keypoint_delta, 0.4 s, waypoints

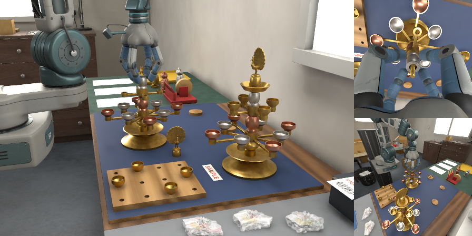R -110 226 1046, 2 100 1, 33 -2 94, 42, tips 0 -31 157, 30 0 157, 0 30 157, -30 0 157. Base. Camera 460, 0 33 94, 100 0 0

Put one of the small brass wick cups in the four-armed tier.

R502447491498500496501499504t500499500i502500500m500502500r498500500 B500500500
